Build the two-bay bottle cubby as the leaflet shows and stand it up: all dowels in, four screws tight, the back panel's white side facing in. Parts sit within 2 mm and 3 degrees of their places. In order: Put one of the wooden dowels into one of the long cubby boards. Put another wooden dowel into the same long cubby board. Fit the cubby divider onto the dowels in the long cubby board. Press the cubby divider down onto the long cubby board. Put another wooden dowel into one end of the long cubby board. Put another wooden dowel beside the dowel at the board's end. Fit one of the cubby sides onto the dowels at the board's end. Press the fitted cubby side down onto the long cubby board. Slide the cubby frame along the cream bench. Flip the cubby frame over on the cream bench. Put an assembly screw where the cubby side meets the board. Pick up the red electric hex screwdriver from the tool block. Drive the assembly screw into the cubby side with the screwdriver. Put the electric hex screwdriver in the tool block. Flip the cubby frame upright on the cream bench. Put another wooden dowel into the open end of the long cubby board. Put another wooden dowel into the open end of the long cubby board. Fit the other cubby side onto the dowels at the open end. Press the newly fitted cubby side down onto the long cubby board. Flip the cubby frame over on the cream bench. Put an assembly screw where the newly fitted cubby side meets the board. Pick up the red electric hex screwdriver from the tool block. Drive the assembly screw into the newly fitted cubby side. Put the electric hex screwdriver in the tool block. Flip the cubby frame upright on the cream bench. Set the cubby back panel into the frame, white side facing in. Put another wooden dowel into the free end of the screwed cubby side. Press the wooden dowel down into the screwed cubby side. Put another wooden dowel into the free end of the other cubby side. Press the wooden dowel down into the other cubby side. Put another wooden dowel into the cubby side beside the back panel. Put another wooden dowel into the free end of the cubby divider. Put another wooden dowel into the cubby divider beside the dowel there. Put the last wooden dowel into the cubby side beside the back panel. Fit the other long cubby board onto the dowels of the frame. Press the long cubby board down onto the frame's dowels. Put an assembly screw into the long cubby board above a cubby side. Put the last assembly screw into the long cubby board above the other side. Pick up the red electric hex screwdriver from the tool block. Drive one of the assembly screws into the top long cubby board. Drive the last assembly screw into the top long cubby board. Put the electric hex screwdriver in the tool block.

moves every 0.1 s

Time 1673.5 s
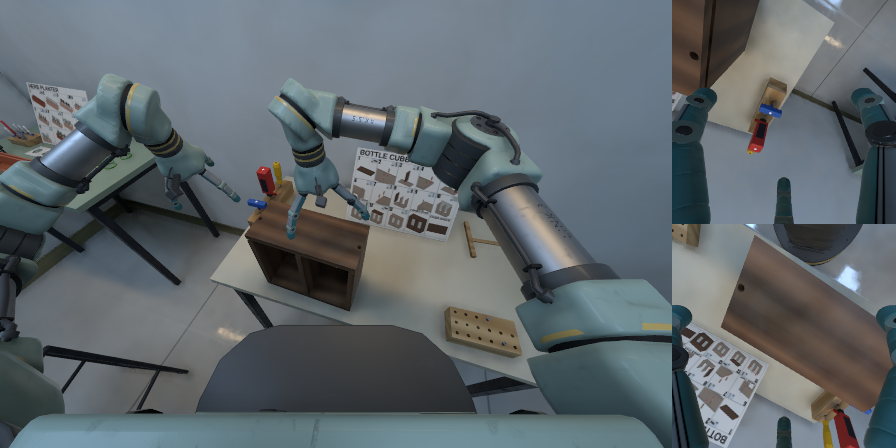C549 R497595348515599500407514533142t500401636i585549636m415550636e554545328 L419593367500595530420518443142t500582646i571459646m429459647e379562298 E500549

R542484507508499507500 L508505488500520506500
R545487506507499507500 L507506487501520507500
R547490505507499506500 L507508487500521507500
R548492505507499506500 L507508487500521506500
